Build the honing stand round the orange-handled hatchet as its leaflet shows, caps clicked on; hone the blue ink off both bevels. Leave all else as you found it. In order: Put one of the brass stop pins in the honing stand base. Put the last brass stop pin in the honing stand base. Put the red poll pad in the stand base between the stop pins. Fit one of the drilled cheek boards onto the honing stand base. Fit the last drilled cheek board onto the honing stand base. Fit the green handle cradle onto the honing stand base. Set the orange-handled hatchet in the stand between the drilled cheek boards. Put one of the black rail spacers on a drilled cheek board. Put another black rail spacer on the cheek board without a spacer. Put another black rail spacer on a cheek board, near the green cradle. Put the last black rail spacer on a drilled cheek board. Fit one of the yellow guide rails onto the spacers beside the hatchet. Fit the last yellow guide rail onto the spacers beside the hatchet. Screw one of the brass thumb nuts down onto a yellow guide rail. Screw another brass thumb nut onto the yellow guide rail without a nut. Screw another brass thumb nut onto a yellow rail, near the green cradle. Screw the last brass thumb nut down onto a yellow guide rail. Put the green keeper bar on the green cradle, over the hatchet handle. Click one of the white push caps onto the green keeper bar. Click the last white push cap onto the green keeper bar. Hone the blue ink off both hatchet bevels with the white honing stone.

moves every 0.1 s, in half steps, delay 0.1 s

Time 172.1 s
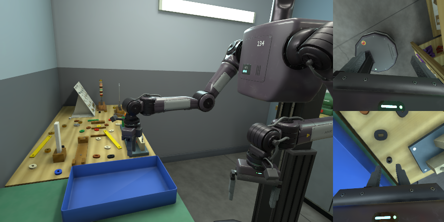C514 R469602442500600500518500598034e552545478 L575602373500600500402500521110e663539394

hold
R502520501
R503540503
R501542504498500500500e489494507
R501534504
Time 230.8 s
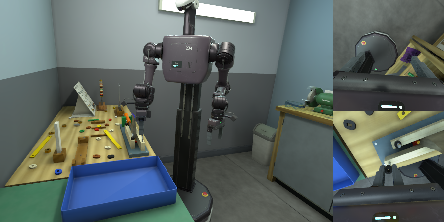C514 R477590472500600500494500600017e471559558 L574602487500600500432500427110e601539573

R507506507501498499500
R504508504
R503510503500500500500
R500510503499500504500
R500510503497500506500
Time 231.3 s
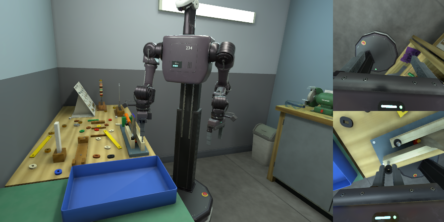C514 R477592473499600500493500600017e472559559 L574602487500600500432500427110e601539573

R503508503497500506500
R503508503497500506500
R503508503
R503510503
R503510503
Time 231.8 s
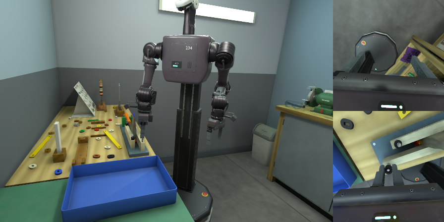C514 R477595473495600498493502600017e470559561 L574602487500600500432500427110e601539573

R503510503501500499500
R501510501503500494500
R500510503504500490500
R500508503
R500510503
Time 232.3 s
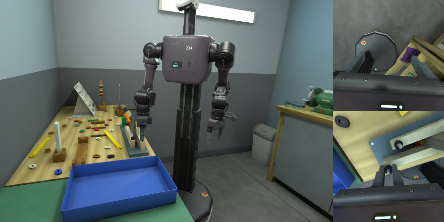C514 R477598473500600500493500600017e474559561 L574602487500600500432500427110e601539573

R500512503
R500510503
R500510503
R501508501
hold
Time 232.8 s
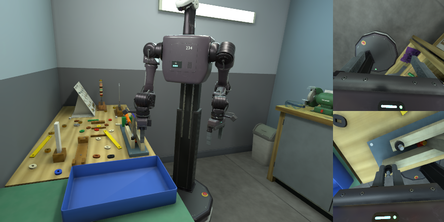C514 R477600473500600500493500600017e474559561 L574602487500600500432500427110e601539573

hold
R500504503
hold
R500500500
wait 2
R500500503
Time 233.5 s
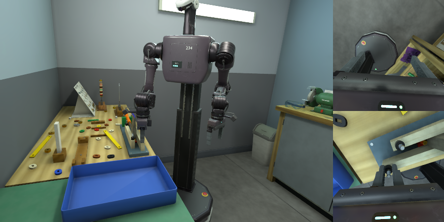C514 R477600473500600500493500600017e474559561 L574602487500600500432500427110e601539573

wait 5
R500498500500500500510
R500498500500500500508
hold
hold
hold
R500500503
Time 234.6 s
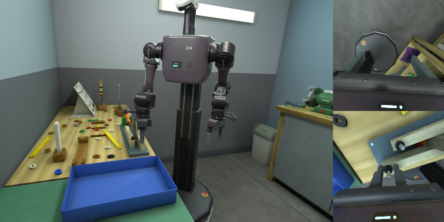C514 R477600472500600500493500600025e474559561 L574602487500600500432500427110e601539573

R500490503
R500468503
R500454503500500500505
R500454503
R500464503
R500482503
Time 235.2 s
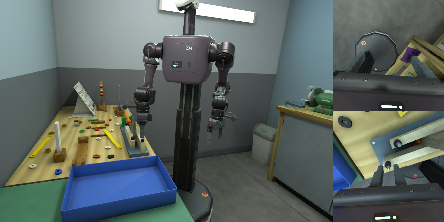C514 R477591473500600500493500600030e472559559 L574602487500600500432500427110e601539573

hold
hold
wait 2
R501496501 L501496501
R501482501e503484500 L501484501e500486497
R499466501e503466500 L500466503e501468499
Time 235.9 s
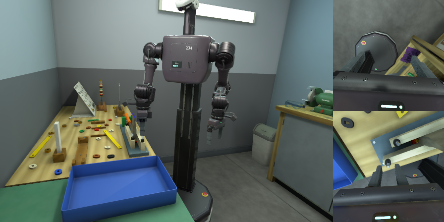C514 R477589473500600501493499600030e472558559 L574601487500600501432500427110e601538573

R499454501e501458499 L499454501e501458499
R500450503e497458497 L500450503e501460499
R501452501e497460497 L501452501e501460499
R501462501e500460500 L500462503e499462499
R500474503e504462504 L499476501e496464499
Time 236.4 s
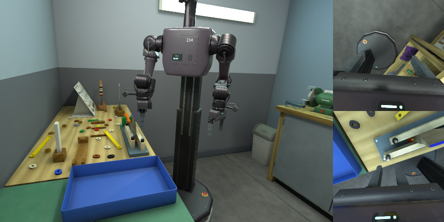C514 R477576473500600500493500600030e471546558 L574588487500600500432500427110e602526573

R500490503e503480503
L501498501
hold
hold
hold
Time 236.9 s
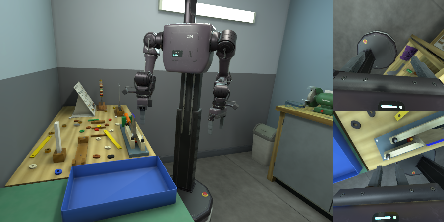C514 R477575473500600500493500600030e472544559 L574587487500600500432500427110e601524573

R483498508499510499500
R463498517499522499500
R449498525500530500500
R440500528500536500500
R438508528500536500500
R440516528500536500500
